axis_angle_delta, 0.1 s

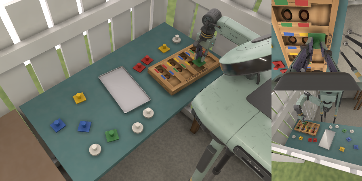R 526 -291 99, 0 0 -100, -100 0 0, 21. Base. Camera -24 569 996, 50 -38 -78, -61 -80 0

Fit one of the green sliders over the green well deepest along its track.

position: -0.7 -4.8 -0.6; rotation: 0.00 0.00 -1.00 1.0; gripper: 1.5
base: 0.0 0.0 0.0
